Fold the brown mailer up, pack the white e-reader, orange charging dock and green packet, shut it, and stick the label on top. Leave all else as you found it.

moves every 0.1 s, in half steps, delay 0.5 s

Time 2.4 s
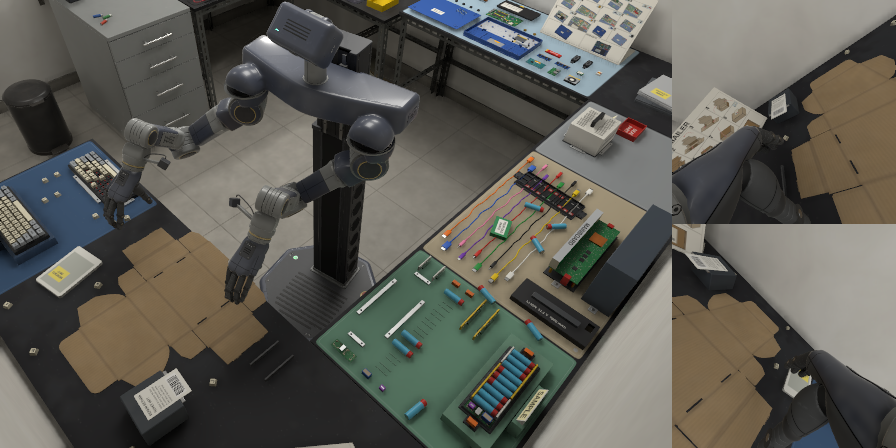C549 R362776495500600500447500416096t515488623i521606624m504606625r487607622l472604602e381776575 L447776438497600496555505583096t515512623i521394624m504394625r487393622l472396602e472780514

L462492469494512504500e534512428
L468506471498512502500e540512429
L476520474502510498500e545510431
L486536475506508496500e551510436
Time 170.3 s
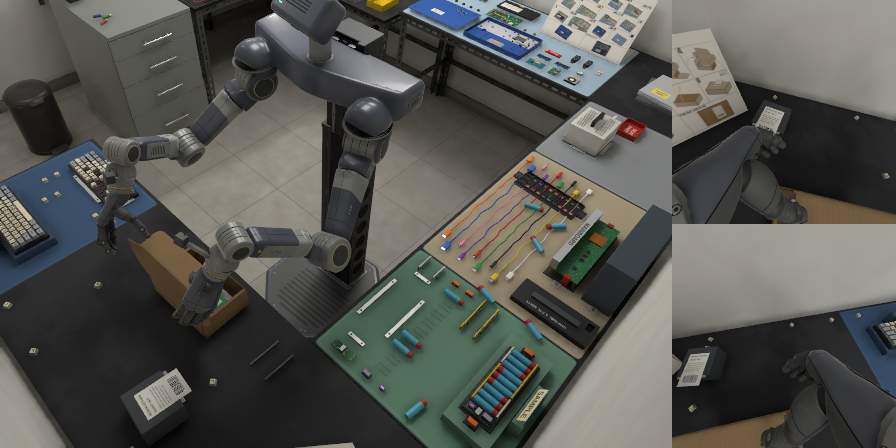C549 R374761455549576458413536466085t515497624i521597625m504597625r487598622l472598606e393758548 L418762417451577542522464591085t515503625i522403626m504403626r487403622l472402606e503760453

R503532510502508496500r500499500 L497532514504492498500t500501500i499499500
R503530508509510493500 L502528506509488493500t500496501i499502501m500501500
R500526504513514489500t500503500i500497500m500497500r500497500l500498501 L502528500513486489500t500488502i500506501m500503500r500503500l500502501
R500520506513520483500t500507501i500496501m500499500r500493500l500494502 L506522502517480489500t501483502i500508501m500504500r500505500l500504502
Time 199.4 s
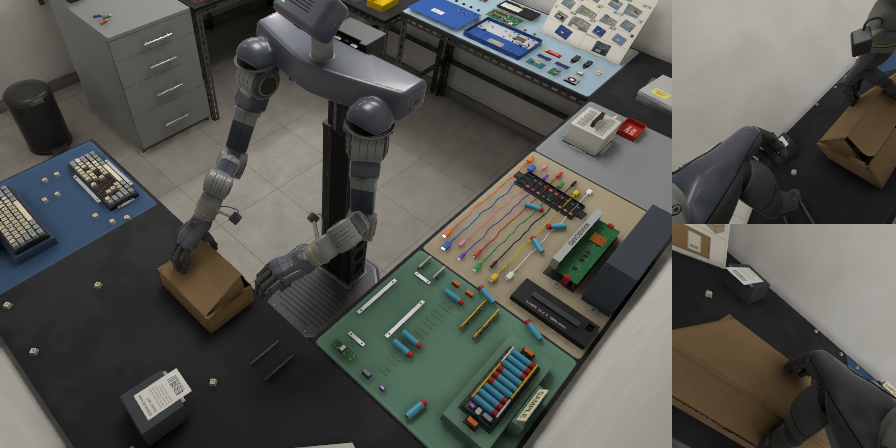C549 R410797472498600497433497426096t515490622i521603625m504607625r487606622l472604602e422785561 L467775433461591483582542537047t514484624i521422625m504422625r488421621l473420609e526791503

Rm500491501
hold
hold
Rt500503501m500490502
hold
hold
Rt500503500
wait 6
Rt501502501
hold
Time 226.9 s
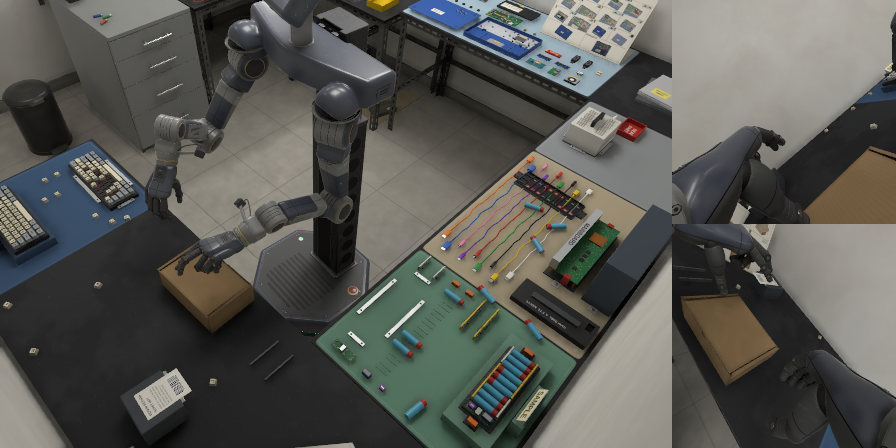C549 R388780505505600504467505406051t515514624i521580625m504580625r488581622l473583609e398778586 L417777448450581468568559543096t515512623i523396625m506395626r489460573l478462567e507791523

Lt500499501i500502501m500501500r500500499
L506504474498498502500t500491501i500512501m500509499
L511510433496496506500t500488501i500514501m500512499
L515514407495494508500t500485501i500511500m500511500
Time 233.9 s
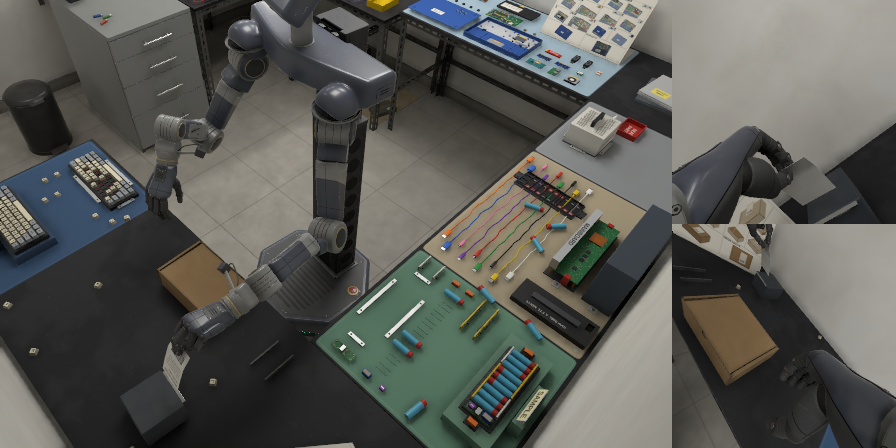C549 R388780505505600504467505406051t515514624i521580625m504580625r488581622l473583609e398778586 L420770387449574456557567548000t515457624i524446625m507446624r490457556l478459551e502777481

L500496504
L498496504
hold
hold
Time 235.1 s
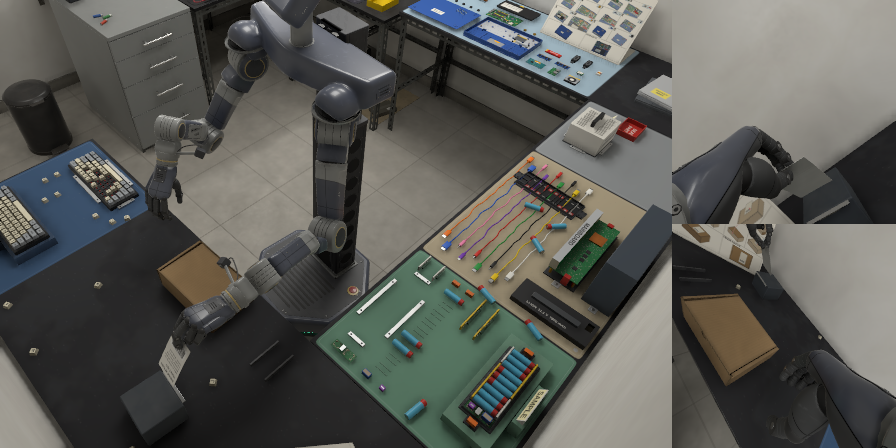C549 R388780505505600504467505406051t515514624i521580625m504580625r488581622l473583609e398778586 L419771399450574456556567549000t515457624i523447625m507446624r490457556l478459551e502782488

R510510455496466500500t501510498i500495499r500495500l500495500 L486508597500496500500
R507510456496468498500t500501500i500497500m500498500l500497500 L488506597500496500500
R507508456496468498500t501507498i500495499 L488506597500496500500
R507508456496466500500t502519494i499489497m500494498 L486506597500496500500
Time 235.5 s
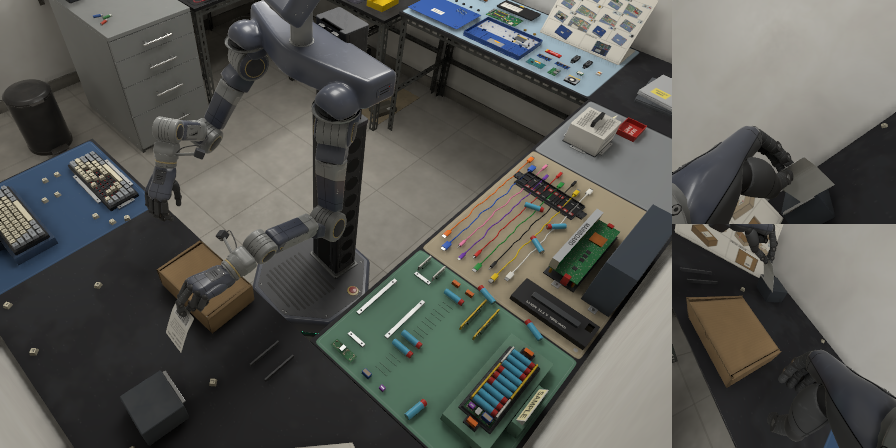C549 R388781501505600503478504403033t515523624i521570625m504570625r487571622l473573609e397776585 L416772418451574454554567551000t515457624i523447625m507446624r490457556l478459551e502788505

R510510455496466500500t500502500i500499500m500499500 L486506597500494500500
R510510455496466498500t500508498i500496499m500497499 L486506597
R509510457496468498500t499488504i500507502m500501501 L489506589500496500500
R507508458496470498500i500505501m500501501 L494502556
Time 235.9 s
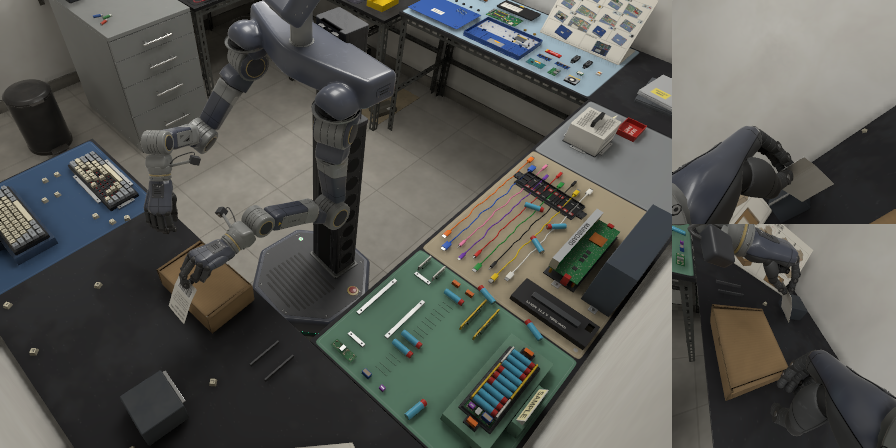C549 R390784489506600503507502400020t515530623i521564625m504567625r488566622l473569609e394772579 L413774442453574452552567553000t515457624i523447625m507446624r490457556l478459551e505791520

R507506462496472498500
R506504476498482498500
R503504490498492500500 L502500500
R502500498
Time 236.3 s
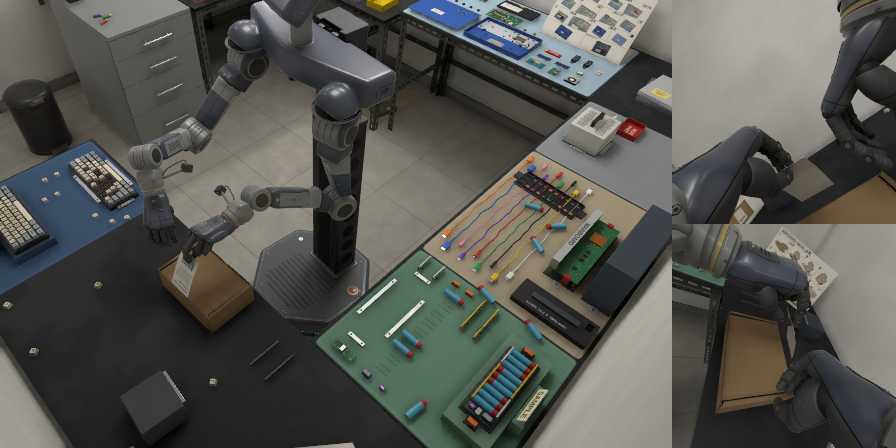C549 R392786480506600502529500404010t516537622i521561624m504564624r488566622l473569609e392766572 L410775461454574451550567555000t515457624i523447625m507446624r490457556l478459551e511791528

L502498502
R502498502500500500500
R500500502
hold
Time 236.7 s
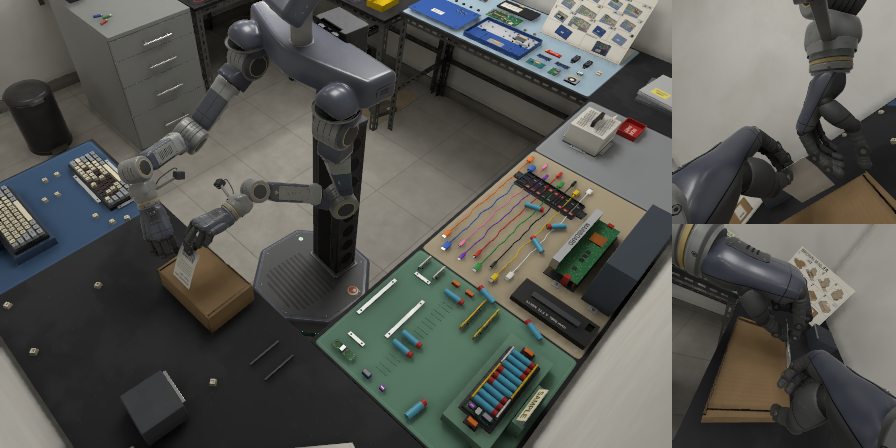C549 R393787474507600501543498410023t515528625i521566625m504566625r488566622l473569609e392762566 L410775463455574451550567555000t515457624i523447625m507446624r490457556l478459551e512791528

hold
hold
L502500502t503492497
hold
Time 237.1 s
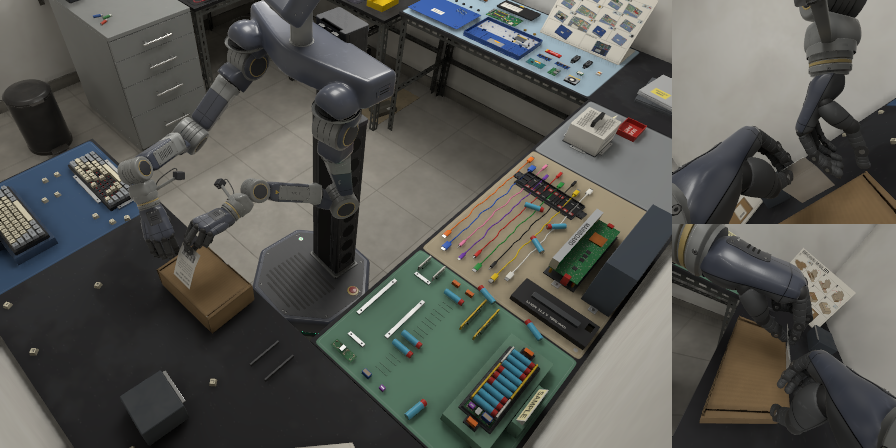C549 R393787474507600501543498410023t515528625i521566625m504566625r488566622l473569609e392761566 L410775463455574451550567555000t515457624i523447625m507446624r490457556l478459551e512791528

hold
L502500502
hold
hold
L502514502
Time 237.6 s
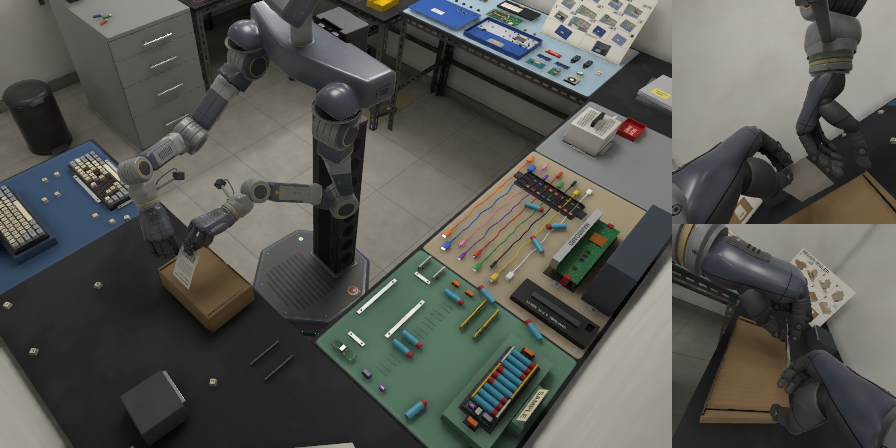C549 R393787474507600501543498410023t515528625i521566625m504566625r488566622l473569609e392762566 L410775463455574451550567555000t515457624i523447625m507446624r490457556l478459551e512791529

L502532502
L509538509500502500500
R504500498 L517536519
R524508480 L522536524
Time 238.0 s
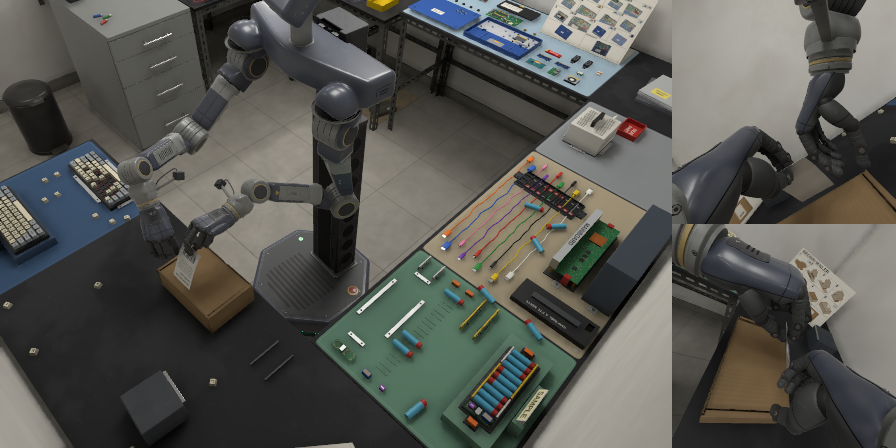C549 R393787474507600501543498410023t515528625i521566625m504566625r488566622l473569609e392762566 L410776463455574451550567555000t515457624i523447625m507446624r490457556l478459551e512791529

R545518459 L524538524
R554526452 L520540522
R550528454 L517540517
R543534465 L513538515
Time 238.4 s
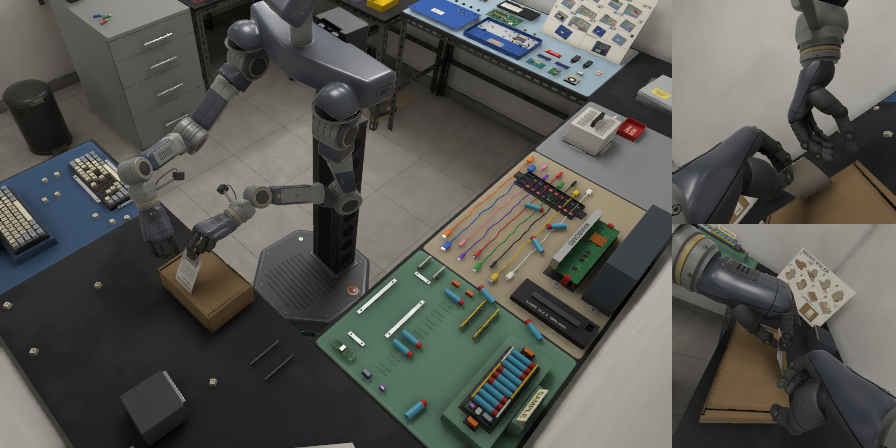C549 R393788473507600501543498410023t515528625i521566625m504566625r488566622l473569609e392761566 L412784465454574451551567554000t515457624i523447625m507446624r490457556l478459551e516790535

R536540479 L509532513
R521536494 L505518508
R508528501
R502524502
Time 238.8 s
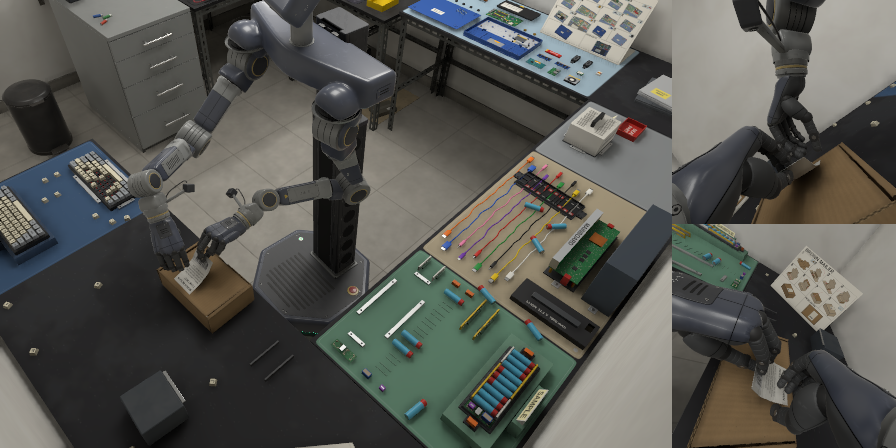C549 R403793463507600502543499410023t515528625i521566625m504566625r488566622l473569609e397760559 L416792469454574451551567554000t515457624i523447625m507446624r490457556l478459551e522787543

R502526506 L500498502t502494498i499505498m499504498
R502524506 Lt500497499i500501499m500501499
R502524506502498500500t498500500 Lt499500500i500499500m500498500
Lt500501499i500497500m501497500
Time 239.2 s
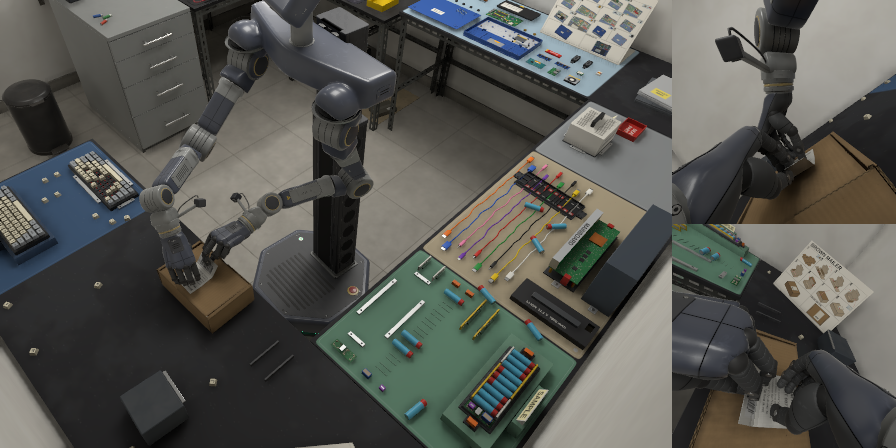C549 R408800460507600501543498410023t516527625i521566625m504566625r488566622l473569609e400761557 L417797470454574451551567554000t515458624i523447625m507446624r490457556l478459551e523785546

Rm500501501 Lt500502499i500496500m500496500
Rt497500500 Lt500503499i500495500m500495500
Lt500509500i500491500m500492501r500502504l500500503
Lt500510500r500501503l500501503
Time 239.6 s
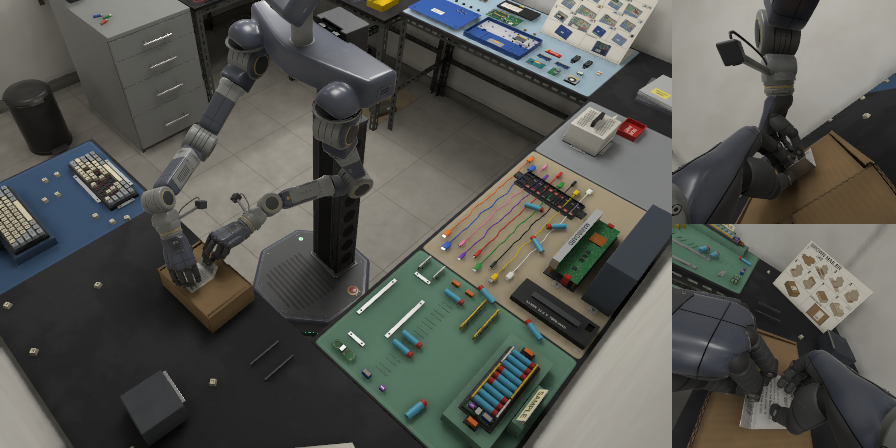C549 R408801460507600501543498410023t516528624i521566625m504565625r488566622l473569609e401761557 L417797471454574451551567554000t515460624i524447625m506446624r490457556l478459551e523786546

Rt496501500m500502502 Lt500509500r500502507l501502506
Lt500506500r500500504l500501504
L504498504i500499501m499499501r500500504l500500503e499496510
Rm500503502 L517492517r500500502l500500502
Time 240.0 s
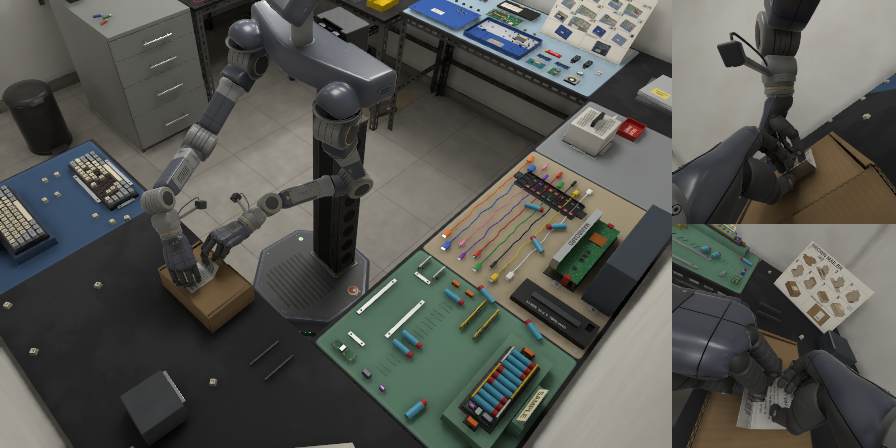C549 R408801460507600501544498410023t516527624i521566625m504565625r488566622l473569609e401761557 L417797471454574451551567554010t515466624i523441625m507440624r490458557l478459551e523786546

Rt495502500 L529486534t500501500i500499500m500498500r500500502
L537484543t500500499m500499500
Rm500506503 L533482541500500500500r500501501l501500501
Rm500506503 L524484530t499498499r500501501
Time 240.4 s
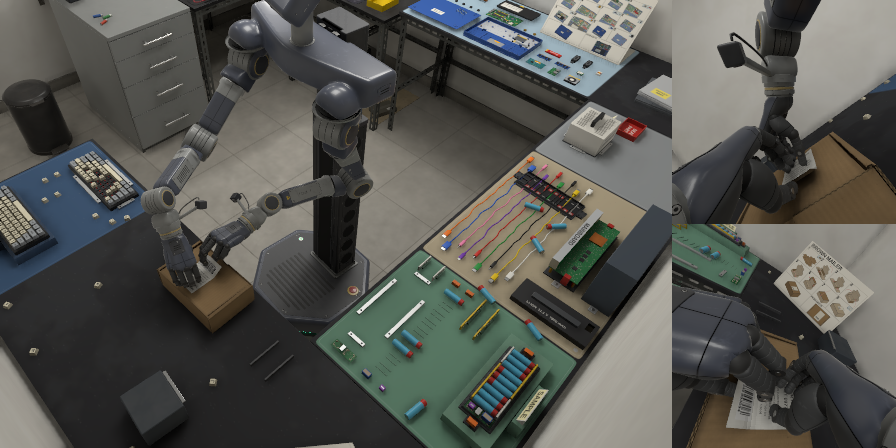C549 R408801460507600501543498410023t516527624i521566625m504564625r488566622l473569609e401761557 L418797471454574451551567554025t515475624i523435626m506435625r490459563l478460557e523785547

Rt492498500 L515488519t499497499
Rm499505502 Lr500500501
Lt500498500
Rt496496500
